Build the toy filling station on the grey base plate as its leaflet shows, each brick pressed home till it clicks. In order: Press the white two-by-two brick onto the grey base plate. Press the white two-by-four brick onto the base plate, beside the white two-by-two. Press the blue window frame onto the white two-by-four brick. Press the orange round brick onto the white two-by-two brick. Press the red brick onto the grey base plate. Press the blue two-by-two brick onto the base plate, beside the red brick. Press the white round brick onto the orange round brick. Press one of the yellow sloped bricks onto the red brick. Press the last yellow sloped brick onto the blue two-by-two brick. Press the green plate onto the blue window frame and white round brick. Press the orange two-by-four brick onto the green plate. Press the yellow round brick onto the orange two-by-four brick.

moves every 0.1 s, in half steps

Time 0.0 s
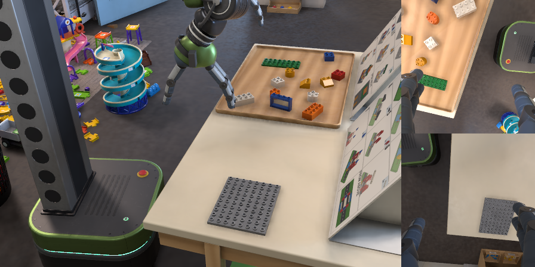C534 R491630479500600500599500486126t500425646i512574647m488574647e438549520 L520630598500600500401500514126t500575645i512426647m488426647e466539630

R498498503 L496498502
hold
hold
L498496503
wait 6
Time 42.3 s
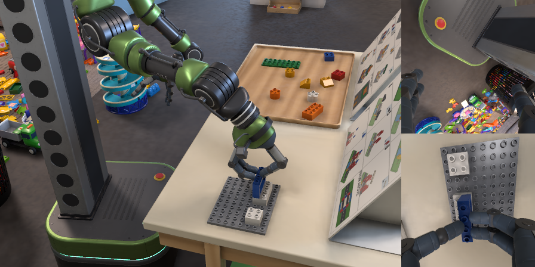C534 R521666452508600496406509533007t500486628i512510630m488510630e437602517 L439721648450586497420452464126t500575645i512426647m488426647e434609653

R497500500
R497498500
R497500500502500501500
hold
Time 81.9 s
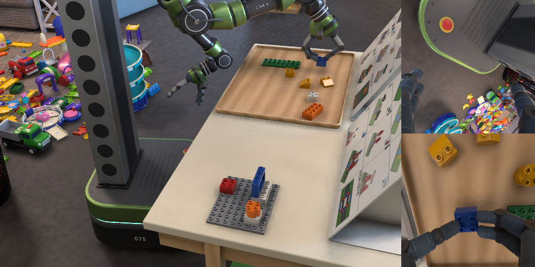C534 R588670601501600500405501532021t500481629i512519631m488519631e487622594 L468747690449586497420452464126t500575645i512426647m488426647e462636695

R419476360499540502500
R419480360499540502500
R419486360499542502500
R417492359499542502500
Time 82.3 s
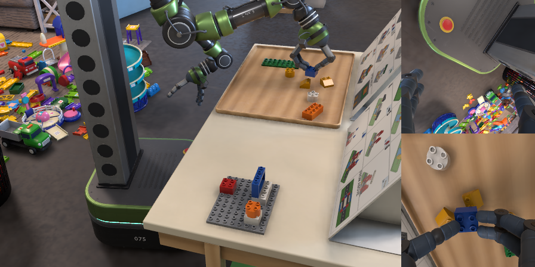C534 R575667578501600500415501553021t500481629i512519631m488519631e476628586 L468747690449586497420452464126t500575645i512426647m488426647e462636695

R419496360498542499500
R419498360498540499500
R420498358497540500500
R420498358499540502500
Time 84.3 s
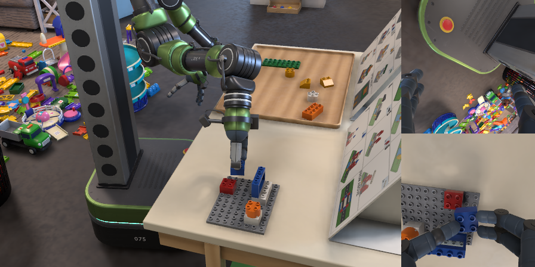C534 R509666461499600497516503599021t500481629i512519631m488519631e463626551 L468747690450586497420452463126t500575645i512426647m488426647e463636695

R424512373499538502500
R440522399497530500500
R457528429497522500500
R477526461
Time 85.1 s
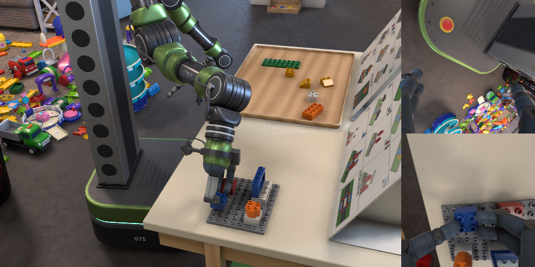C534 R499673443498600497533504594021t500481629i512519631m488519631e464619537 L468747690449586497420452463126t500575645i512426647m488426647e463636695

hold
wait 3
R499498504
Ri500491496
hold
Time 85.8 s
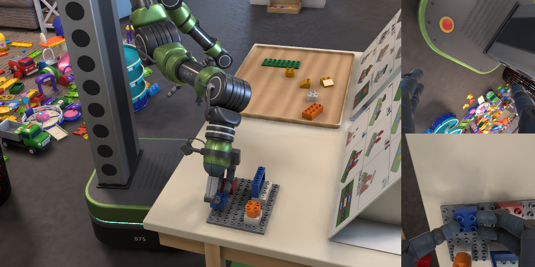C534 R499673443498600497533504594021t500481629i512519631m488519631e464619537 L468747689449586497420452463126t500575645i512426647m488426647e462636695

hold
R500500503501502498500
R500504503
R500504503501502498500
R500504503
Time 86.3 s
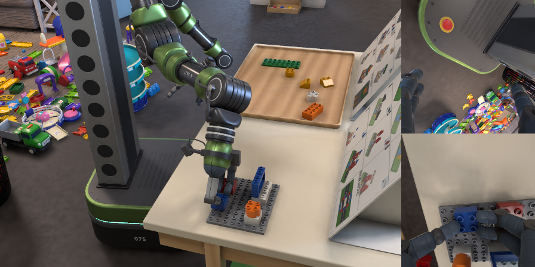C534 R500674444498600498534503594021t500481629i512519631m488519631e465619537 L468747689449586497420452463126t500575645i512426647m488426647e462636695

hold
hold
hold
R497500500500502500500
R497502500499502502500
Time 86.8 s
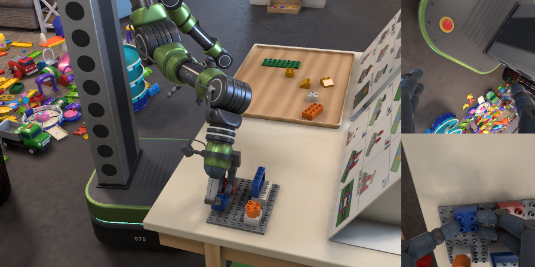C534 R500674444498600498535503594021t500481629i512519631m488519631e465619537 L468747689450586497420452463126t500575645i512426647m488426647e462636695

R497506500
R498508503
R496516505
R495526506
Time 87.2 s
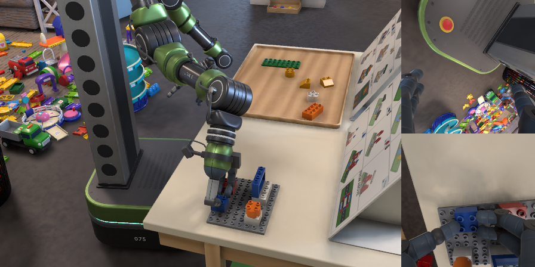C534 R500675443498600497535504594021t500481629i512519631m488519631e465619537 L468747690450586497420452464126t500575645i512426647m488426647e463636695

R494534508
R494538508
R496536509
R494532508
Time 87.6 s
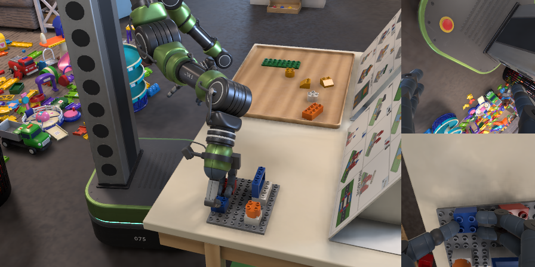C534 R500676444498600495535505594021t500480628i512518630m488518630e465619537 L468747690450586497420452464126t500575645i512426647m488426647e463636695

R495518506
R496506502
R496500502
hold
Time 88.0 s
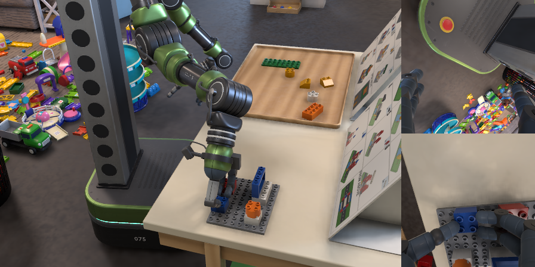C534 R500676444498600497535504594021t500480628i512519630m488519630e465619537 L468747690449586497420452463126t500575645i512426647m488426647e463636695

R498500503
R498500503
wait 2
Rt500505497i500496498m500496498
R498498503t500500499i500499500m500499500
Rt500498500i500502500m500502500
R498492503t500497500i500503500m500503500
R498472503t500496500i500505500m500505500
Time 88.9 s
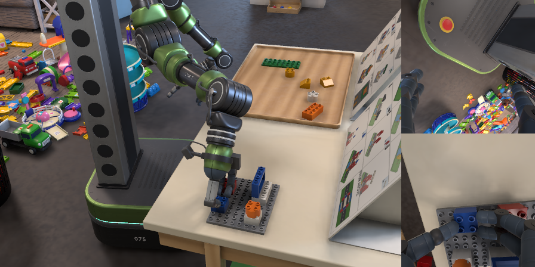C534 R500676444498600497535503594024t500479628i512520631m488520630e465619537 L468747689449586497420452463126t500575645i512426647m488426647e462636695

R501452506t500493501i500508500m500508500
R514446525500494500500
R531452550500488500500
R552466585501480498500t500498500
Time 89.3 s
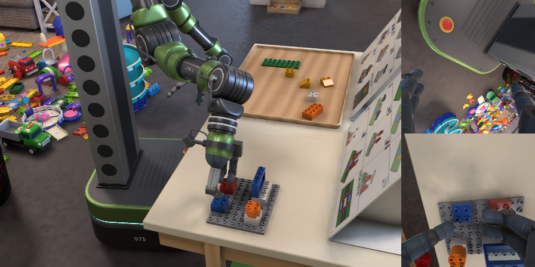C534 R502668447498600497533504594037t500473629i512527631m488527631e465620539 L468747689450586497420452463126t500575645i512426647m488426647e462636695

R571476613501476498500
R583484631501472498500t500499500
R588488638502470501500
R588492641503468500500
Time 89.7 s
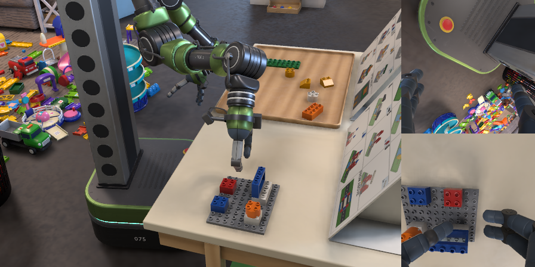C534 R514665466499600497518503598039t500472629i512527631m488528631e465626551 L468747690449586497420452463126t500575645i512426647m488426647e462636695

R588494641503468500500
R588496641503468500500
R588496641503468500500
R588498641503468500500
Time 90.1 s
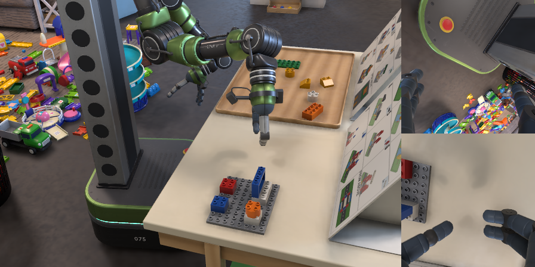C534 R529665489499600498500502600039t500471629i512527631m488528631e465629562 L468747690450586497420452463126t500575645i512426647m488426647e462636695

R588502641503468500500
R588504641501468498500
R588506641501468498500
R588508641503470500500
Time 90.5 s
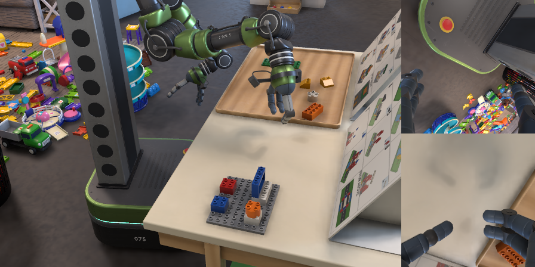C534 R544665512499600498482502598039t500471629i512527631m488528631e467630570 L468747690449586497420452464126t500575645i512426647m488426647e462636695

R587510639503470500500
R589512639504468498500
R588514638504468498500
R586514637503468500500
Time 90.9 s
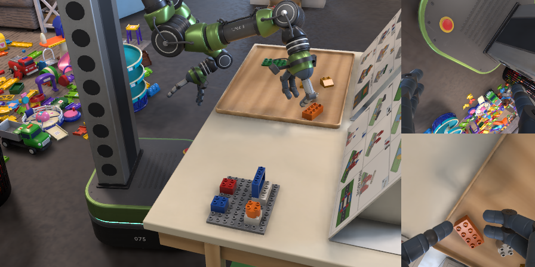C534 R559667535499600499465501594039t500471629i512527631m488528631e472630575 L468747690449586497420452464126t500575645i512426647m488426647e462636695

R583516631503470500500
R569514609501476498500
R552512582501482498500
R529510548
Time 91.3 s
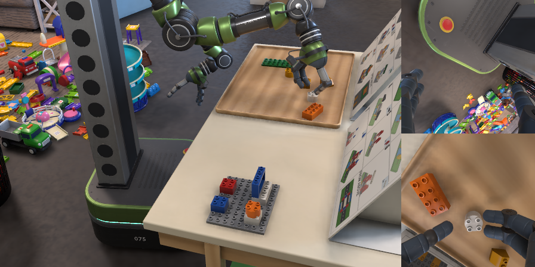C534 R571670554499600499451500587039t500471629i512527631m488528631e478627580 L468747690449586497420452464126t500575645i512426647m488426647e462636695

R512508524
R501508508
hold
hold
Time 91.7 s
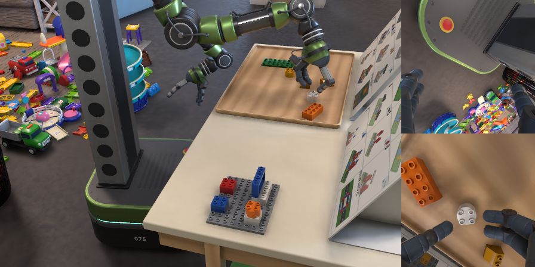C534 R573671557500600500450500586039t500471629i512527631m488528631e479627581 L468747690450586497420452464126t500575645i512426647m488426647e462636695

hold
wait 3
R500500497
hold
hold
